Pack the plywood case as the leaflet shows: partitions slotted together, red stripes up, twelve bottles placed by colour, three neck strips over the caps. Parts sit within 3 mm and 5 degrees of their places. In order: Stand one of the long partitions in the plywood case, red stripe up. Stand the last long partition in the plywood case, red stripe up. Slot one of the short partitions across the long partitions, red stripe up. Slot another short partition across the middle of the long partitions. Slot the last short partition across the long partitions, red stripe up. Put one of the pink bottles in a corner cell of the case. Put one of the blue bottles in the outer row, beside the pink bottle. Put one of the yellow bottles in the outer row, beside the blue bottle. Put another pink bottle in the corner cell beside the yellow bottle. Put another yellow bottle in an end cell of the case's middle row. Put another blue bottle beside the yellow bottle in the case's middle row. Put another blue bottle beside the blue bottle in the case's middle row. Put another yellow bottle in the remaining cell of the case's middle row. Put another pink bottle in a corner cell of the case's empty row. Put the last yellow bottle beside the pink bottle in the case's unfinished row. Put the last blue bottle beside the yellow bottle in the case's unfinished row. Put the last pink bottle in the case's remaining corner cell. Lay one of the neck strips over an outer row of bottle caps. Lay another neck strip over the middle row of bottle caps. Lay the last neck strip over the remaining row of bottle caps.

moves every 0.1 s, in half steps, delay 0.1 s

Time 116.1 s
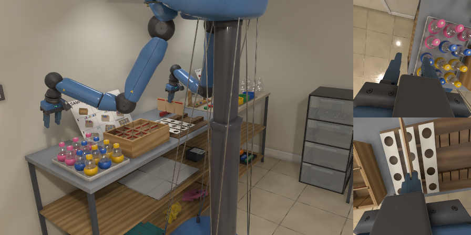C519 R480640740480597517562499578002e539602668 L347619579473594521560500580045e437592570

R434500417
R436502416
R434500417
R433500415
R434500417
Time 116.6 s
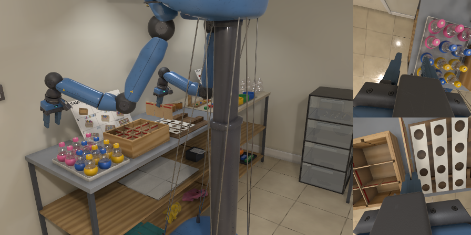C519 R462640716480597516562499579002e538603663 L347619579473594521560500580045e437592570

R436502418
R438504422498498501500
R450508437
R467510458
R483506478
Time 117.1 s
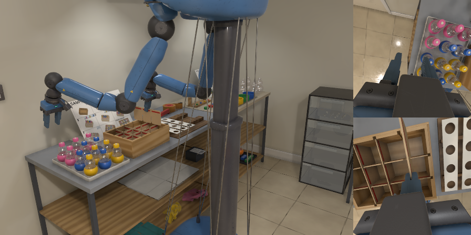C519 R444642694480597516561500579002e531602662 L347620579473594521560500580045e437592570

hold
R500500500
hold
hold
R500504500
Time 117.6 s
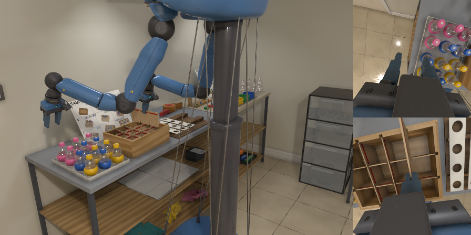C519 R443642692479597516561500579002e530602662 L347619579473594521561500580045e437592570

R500512500
R502520499
R503528500
R501542502
R500554500
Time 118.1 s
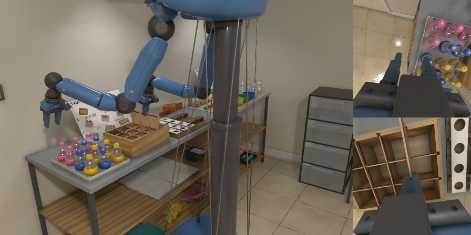C519 R443648692479597516561500579002e531602662 L347620579473594521561500580045e437592570

R500562500
R502566499
R500560500
R500552500
R500536500
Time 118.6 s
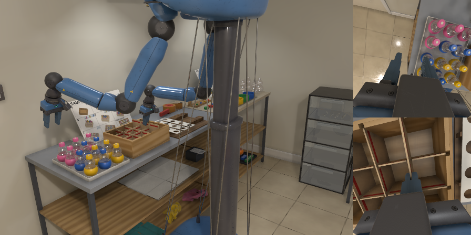C519 R443664692480597516561500579002e532602662 L347619579473594521561500580045e437592570

R500520500
hold
R502502499
hold
hold
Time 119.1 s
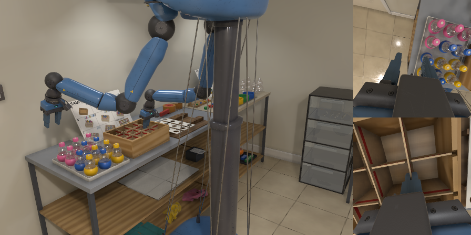C519 R443669692479596516561500579002e532602662 L347619579473594521561500580045e437592570

R501502502500500500518
hold
hold
R500502500
hold
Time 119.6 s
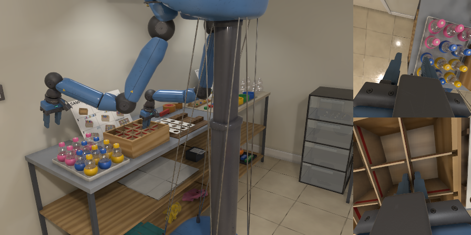C519 R443669692479597516561500579020e532602662 L347620579473594521561499580045e437592570

hold
R500486500 L502504509
R500466500 L507512525
R506444508 L512522547499500498500
R515424522 L515530570
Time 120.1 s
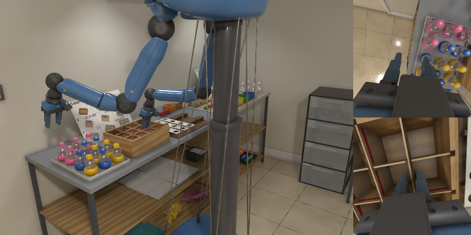C519 R443666692479596516561500579020e532602662 L347621582473594521561499580045e438593571

R529430543496502495540 L518536585498500497500
R545452567493506491540 L518538588
R554472582490510487540 L518540588499500498500
R561484587489512486540 L521542588499500498500
R562492588489512486535 L520540586499500498500
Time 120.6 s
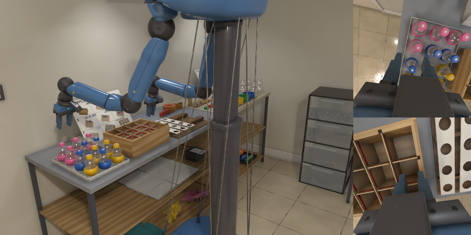C519 R454650708486598511565501576040e532602666 L352632607475595519560500580045e443595580

R561498587489512486500 L518538588499500498500
R561506587489512486500 L518538588498500497500
R560512585490512487500 L518540588
R549518571493508491500 L518540588499500498500
R534526550496504495500 L518540588498502497500
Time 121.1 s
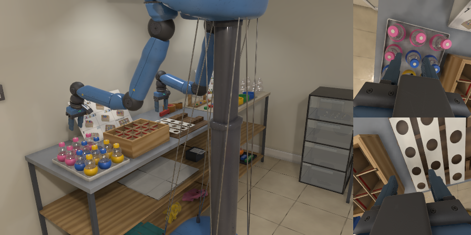C519 R469651730498600502573501569068e528600675 L357643629477596517560500580045e444594588

R518522526 L518540585
R507510509502500499500 L518544580499500498500
L515542567
L512534547
L507522525
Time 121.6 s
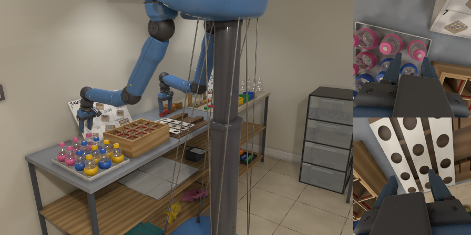C519 R474655737500600500574500568068e528599678 L362656653479597515561501579045e440588600

L502508509
hold
hold
hold
hold
L500512500
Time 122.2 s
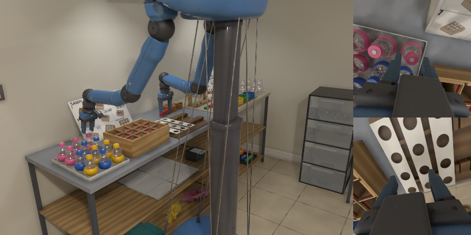C519 R474655737500600500574500568068e528599678 L362658655479597515561500579045e439588601

L501524502
L503526500
L503522500502500499500
L502514499
L499508498
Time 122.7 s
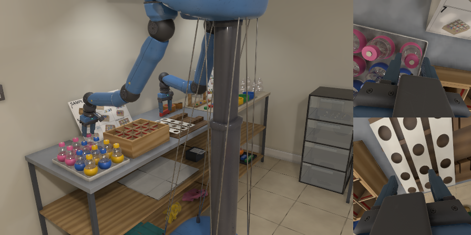C519 R474655737500600500574500568068e528599678 L363663655480597516561500579045e438587601

hold
hold
L500500500500500500483
hold
hold
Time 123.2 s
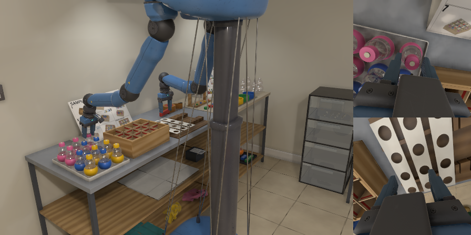C519 R474655737500600500574500568068e528599678 L363664655480597516561499579045e438587602

hold
hold
hold
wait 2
L500478500
L503454500
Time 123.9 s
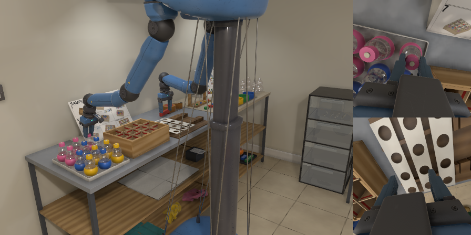C519 R474655737500600500574500568068e528599678 L362662655480597516561499579029e438587601

L507432502
L512416509
L527412522
L543422535
L557438547
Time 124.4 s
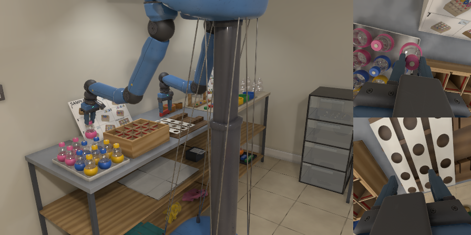C519 R474655737500600500574500568068e528599678 L368641659480597516561499579029e443590601

L569454555
L574468559
L577478562
L580486562
L580494562
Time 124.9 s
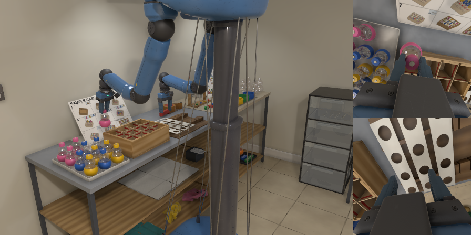C519 R474655737500600500574500568068e528599678 L389633676480597516561500580029e452591607

L578498560
L578498560
L577498562
L578500563
L580500562
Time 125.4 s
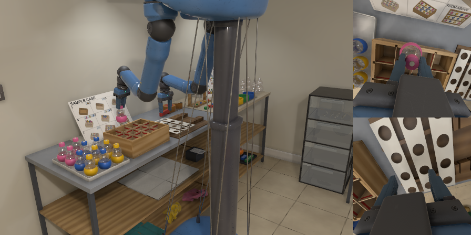C519 R474655737500600500574500568068e528599678 L411633693480597516561500580029e459590614

L580500562
L577500562
L573502557
L559504545
L541506529
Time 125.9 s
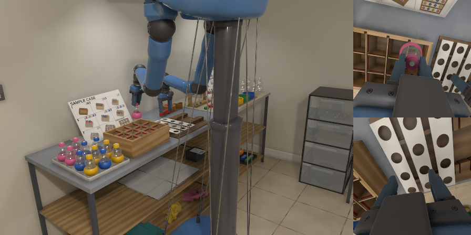C519 R474655737500600500574500568068e528599678 L431633709480597516561500580029e466586624

L520504515
R499498498
hold
hold
L500516500500502500500
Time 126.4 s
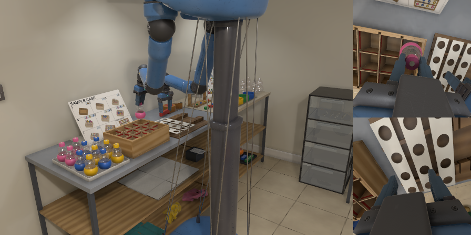C519 R474655737500600500574500568068e528599678 L433634711480597516561499579029e466585625

L500536503
L500554500
L500562500501500502500
L499568498
L500570500
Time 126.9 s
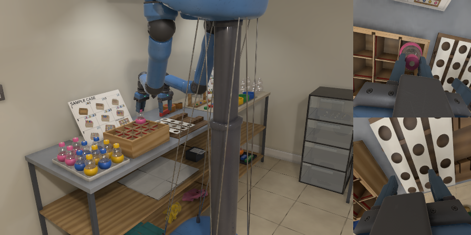C519 R474655737500600500574500568068e528599678 L433647711479597516561500579029e466585625

L502566499500500500500
L502558499
L500542500
L500524500
L500508500
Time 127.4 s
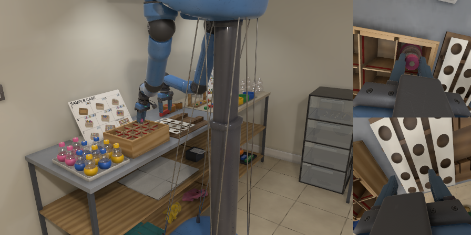C519 R474655737500600500574500568068e528599678 L433663711479597516561500579029e465582628

hold
hold
L502500499500500500512
hold
L500500500
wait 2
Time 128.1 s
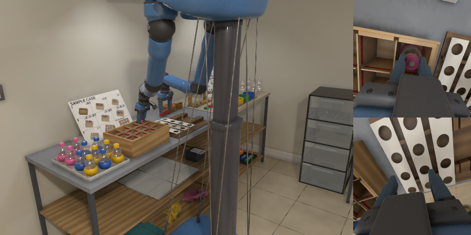C519 R474655737500600500574500568068e528599678 L433663711479597516561500579039e465582628

hold
L500496500
L500476500
L498454497
L486436483
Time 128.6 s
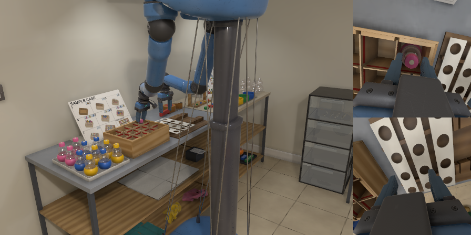C519 R474655737500600500574500568068e528599678 L433658711479597516561500579041e466584626

L473432463500500500503
L456448438
L442472421
L433486412
L433492412
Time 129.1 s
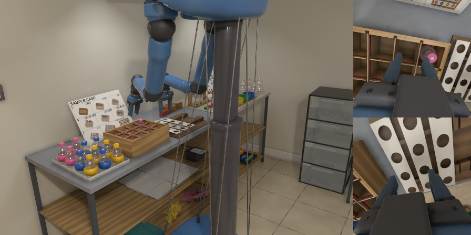C519 R474655737500600500574500568068e528599678 L422647696480596517562499579044e465591614

L435498414
L435500414
L436498413
L436498413
L435500414
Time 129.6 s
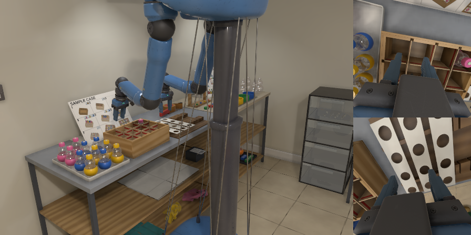C519 R474655737500600500574500568068e528599678 L404646672480597517562499579044e462597599

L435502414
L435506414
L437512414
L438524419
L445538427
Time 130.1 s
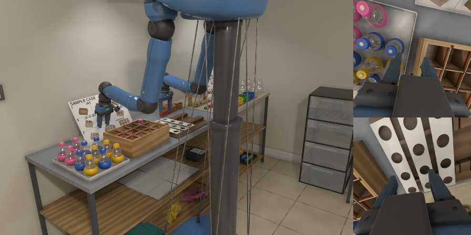C519 R474655737500600500574500568068e528599678 L384649646480597517562499579044e459599588

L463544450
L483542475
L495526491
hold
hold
